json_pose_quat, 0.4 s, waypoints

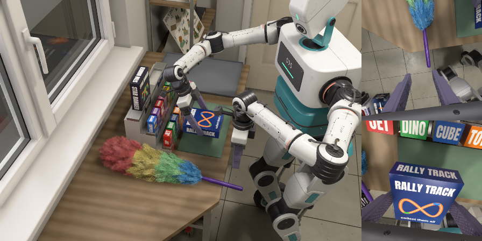R 440 -76 111, -43 21 -88, -45 -89 0, 119. L 397 222 197, 0 0 -100, -45 -89 0, 50. Base. Camera 784 1121 1255, -15 -72 -67, -98 21 -1
{"right": {"position": [0.440, -0.076, 0.111], "rotation": [0.056, -0.943, 0.223, 0.242], "gripper": 0.119}, "left": {"position": [0.397, 0.222, 0.197], "rotation": [0.002, 0.973, -0.231, 0.001], "gripper": 0.050}, "base": [0.000, 0.000, 0.000]}

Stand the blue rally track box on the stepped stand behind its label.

{"right": {"position": [0.440, -0.077, 0.117], "rotation": [0.056, -0.942, 0.222, 0.244], "gripper": 0.117}}
